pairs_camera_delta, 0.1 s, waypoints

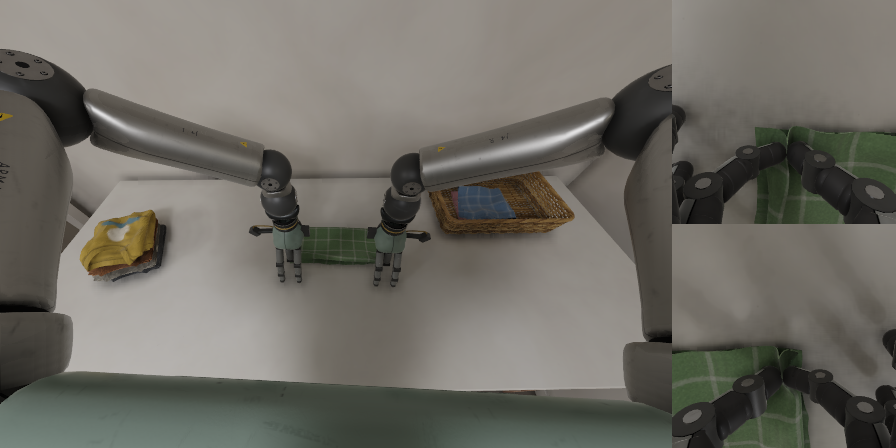R 134 94 676, -1 60 80, -4 80 -60, 0, tips 0 -10 143, 23 78 145, 0 6 144, -23 78 145. L -120 85 684, 0 60 80, 5 -80 60, 0, tips 0 11 144, 23 -78 145, 0 -6 144, -23 -77 145. Base. Camera 613, 0 -61 -79

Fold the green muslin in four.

R: position x=+0 y=-1 z=+2 rotation rx=+0.6 ry=+0.3 rz=+0.4 thumb thumb_x=+0 thumb_y=-1 thumb_z=+0 index index_x=+0 index_y=+17 index_z=-9 middle middle_x=+0 middle_y=+1 middle_z=+0 ring ring_x=+0 ring_y=+14 ring_z=-8 | L: position x=+0 y=-1 z=+2 rotation rx=+0.5 ry=+0.0 rz=+0.0 grip=+1 thumb thumb_x=+0 thumb_y=-1 thumb_z=-1 index index_x=+0 index_y=-14 index_z=-8 middle middle_x=+0 middle_y=-1 middle_z=+0 ring ring_x=+0 ring_y=-16 ring_z=-9 | base forward=+0 left=+0 turn_left=+0.0
